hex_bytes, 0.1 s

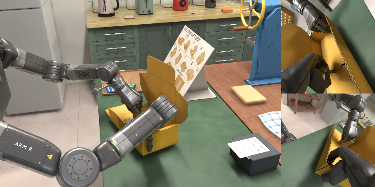R -2 636 757, 0 100 -3, -41 3 91, 29, tips 14 16 125, 23 60 124, 6 60 123, -10 43 57, -22 41 52. L -45 649 969, 23 95 20, -68 1 73, 0, tips 14 -38 107, 20 -52 107, 7 -45 62, -10 -44 56, -22 -42 50. Base. Camera 688, -1 49 87, 100 3 0

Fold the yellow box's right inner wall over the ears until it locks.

80780581B8417F77FFC687FF80D80080081080080080080080C7E381A80F7D981B800800800800800800FE7800800800800800800800800800800800800800800800800800800
